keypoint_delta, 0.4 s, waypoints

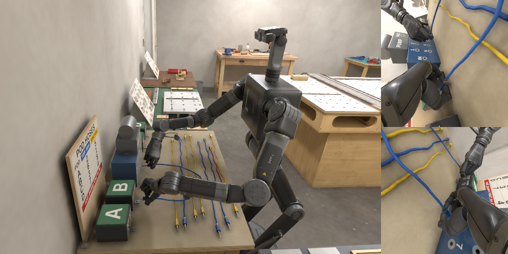R -175 756 1075, -38 92 -6, 14 -1 -99, 3, tips 18 34 106, 19 58 108, 6 46 62, -10 44 56, -23 42 51. L -161 749 819, -59 80 -10, 16 0 -99, 3, tips 18 -34 106, 18 -58 107, 6 -46 62, -10 -43 56, -22 -42 51. Base. Camera 784, 2 43 90, 100 -5 0

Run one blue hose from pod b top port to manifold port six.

R493499499518507498517507507t501510495i502488493m500500500r500500500l501500500 L503503506493492492491492483t500491496i502511493m500500499r500500500l500500500 B500500500
